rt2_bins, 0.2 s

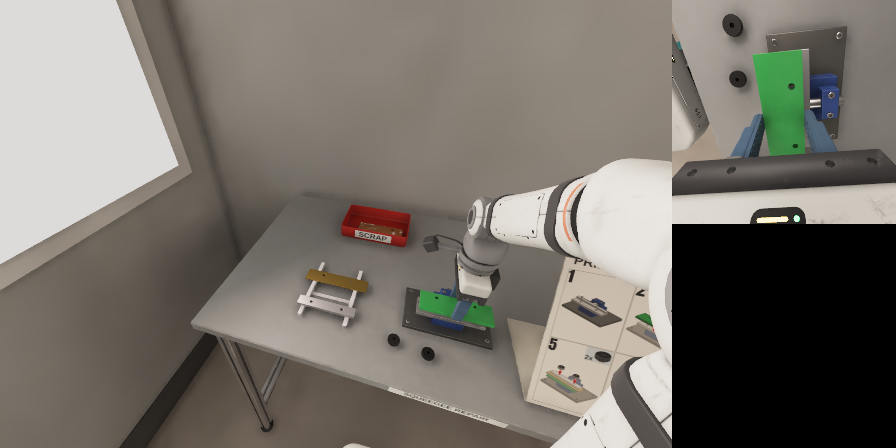R 415 -1 105, 0 1 -100, 100 -7 0, 48. Camera 8 170 590, 78 18 -60, 23 -97 0

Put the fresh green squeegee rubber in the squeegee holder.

0 128 128 125 128 128 130 159
